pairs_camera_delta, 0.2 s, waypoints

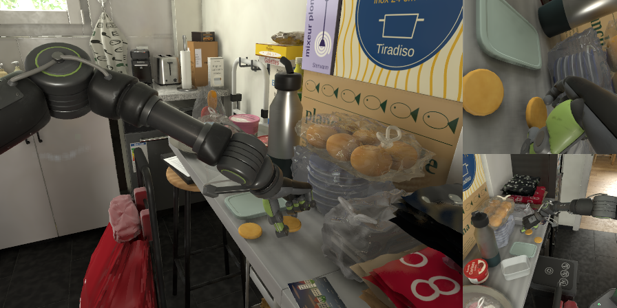R 122 143 635, 36 92 17, 48 -34 81, 28, tips 18 20 98, 19 79 98, 6 50 62, -12 47 57, -26 45 52. Camera 1320, 0 -92 -38

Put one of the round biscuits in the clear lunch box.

position x=-19 y=-25 z=+25 rotation rx=-0.1 ry=+0.0 rz=+0.1 grip=-15 thumb thumb_x=+1 thumb_y=+4 thumb_z=-1 index index_x=+0 index_y=-5 index_z=-1 middle middle_x=+0 middle_y=+0 middle_z=+0 ring ring_x=+0 ring_y=+0 ring_z=+0 little little_x=+0 little_y=+0 little_z=+0
